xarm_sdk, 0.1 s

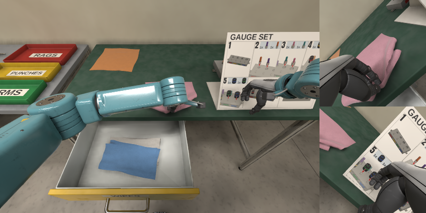R 505 -328 938, 0 0 -100, 100 0 0, 50, tips 15 14 124, 21 79 125, 4 79 125. L 534 -49 874, 0 0 -100, -100 -1 0, 0, tips 17 -45 122, 25 -54 125, 5 -52 123. Base. Head 0 49. Camera 166 0 1312, 66 0 -75, 0 -100 0
right.set_servo_cartesian([504.7, -327.5, 937.8, -179.8, 0.0, 90.1])
right.set_gripper_position(441)
right.move_thumb(15.4, 14.4, 124.3)
right.move_index(20.8, 79.3, 125.1)
right.move_middle(4.3, 79.1, 124.8)
left.set_servo_cartesian([533.7, -49.4, 874.1, -179.8, 0.0, -89.5])
left.set_gripper_position(0)
left.move_thumb(17.1, -44.9, 122.4)
left.move_index(25.1, -54.1, 124.8)
left.move_middle(4.8, -52.3, 122.9)
base.move(0.0, 0.0, 0.0)
head.move(0.0, 48.7)

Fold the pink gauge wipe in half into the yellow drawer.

right.set_servo_cartesian([504.5, -327.7, 938.1, -179.9, 0.0, 90.1])
right.set_gripper_position(442)
right.move_thumb(15.4, 14.2, 124.3)
right.move_index(20.7, 79.4, 125.1)
right.move_middle(4.3, 79.2, 124.8)
left.set_servo_cartesian([505.7, -48.4, 874.1, -179.8, 0.0, -89.5])
left.set_gripper_position(2)
left.move_thumb(19.0, -66.6, 111.4)
left.move_index(20.1, -38.8, 117.5)
left.move_middle(4.9, -48.8, 121.2)
